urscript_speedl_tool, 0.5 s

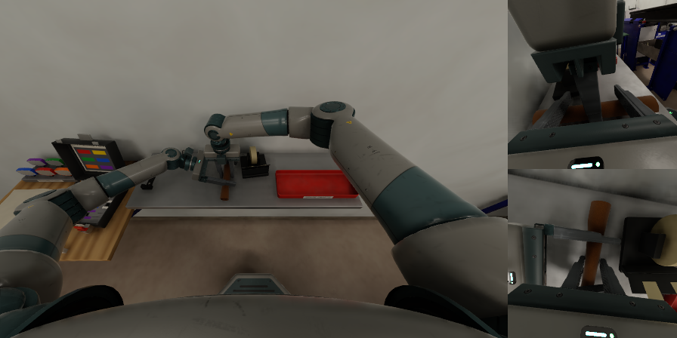R -119 610 449, 0 100 0, 100 0 2, 38. L -88 598 450, 93 36 0, 0 0 -100, 106. Base. Head 0 52. Camera 1508, 0 79 62, 100 0 0

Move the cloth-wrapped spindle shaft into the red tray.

speedl(in_tool([0.000, 0.000, -0.009, 0.00, 0.00, 0.00]), a=5) # right
rq_move(255) # right
speedl(in_tool([0.010, -0.002, -0.082, 0.00, -0.01, 0.00]), a=5) # left
rq_move(44) # left
set_base([0.000, 0.000, 0.000])
set_head([0.00, 0.00])
